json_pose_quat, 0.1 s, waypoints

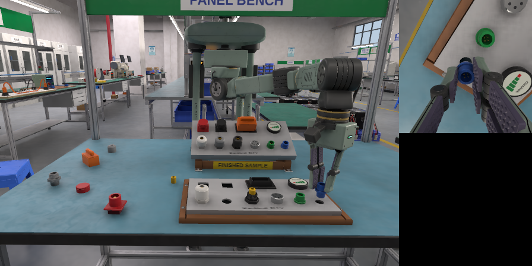R 892 167 75, 0 0 -100, -83 -56 0, 18. Base. Camera 1428 -127 336, -97 1 -26, 0 100 1
{"arm": {"position": [0.892, 0.167, 0.075], "rotation": [0.001, -0.884, 0.468, -0.001], "gripper": 0.018}, "base": [0.000, 0.000, 0.000]}

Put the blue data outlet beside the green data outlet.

{"arm": {"position": [0.893, 0.166, 0.064], "rotation": [0.001, -0.882, 0.470, 0.000], "gripper": 0.000}}
